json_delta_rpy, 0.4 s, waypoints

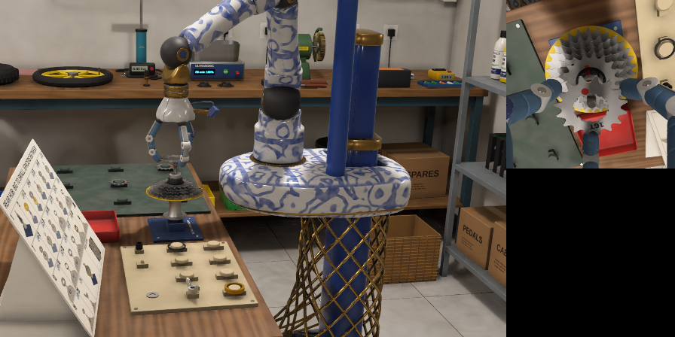R 380 242 181, 0 0 -100, 70 72 0, 64, tips 0 -39 147, 35 20 146, -36 21 147. Base. Camera 602 2030 689, -22 -93 -28, -98 21 4

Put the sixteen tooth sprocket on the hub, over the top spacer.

{"arm": {"position": {"x": -0.3, "y": 0.4, "z": -19.8}, "rotation": {"roll": 0.2, "pitch": 0.1, "yaw": 0.1}, "grip": 0.43, "thumb": {"thumb_x": 0.0, "thumb_y": 0.8, "thumb_z": -0.2}, "index": {"index_x": -1.8, "index_y": -0.6, "index_z": 0.3}, "middle": {"middle_x": 1.7, "middle_y": -0.9, "middle_z": -0.2}}, "base": {"forward": 0.2, "left": -0.2, "turn_left": 0.0}}
